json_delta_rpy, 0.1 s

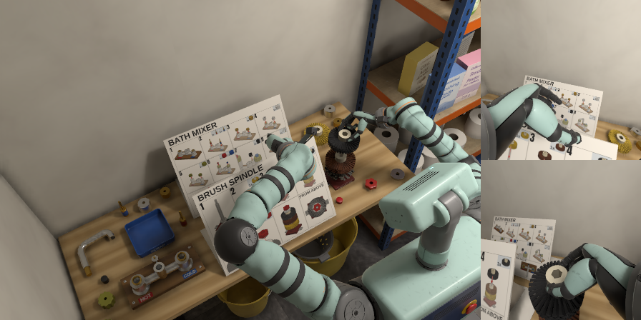R 531 -143 233, 4 73 -68, 100 -5 0, 19, tips 13 17 104, 13 61 106, 5 37 56. L 533 83 349, 42 -61 -68, -82 -57 0, 41, tips 12 -3 105, 13 -76 106, 5 -36 63. Base. Camera -192 533 1347, 57 -24 -78, -49 -87 -9

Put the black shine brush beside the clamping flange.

{"right": {"position": {"x": -2.3, "y": -15.5, "z": 4.7}, "rotation": {"roll": 0.0, "pitch": 0.0, "yaw": -0.5}, "grip": 0.05, "index": {"index_x": -0.2, "index_y": -1.1, "index_z": -1.0}}, "left": {"grip": 0.51}}
